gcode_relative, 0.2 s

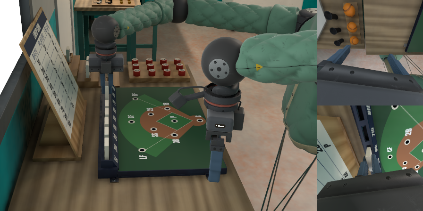R 775 55 936, 0 0 -100, -97 -24 0, 11. L 419 592 1062, 0 0 -100, 0 -100 0, 110. Base. Camera 457 1313 1538, 10 -89 -45, -99 -13 4

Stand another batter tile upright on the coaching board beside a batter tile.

T1 G91 G1 X-0.2 Y-0.1 Z-2.2 A0.0 B0.0 C0.0 S0.2
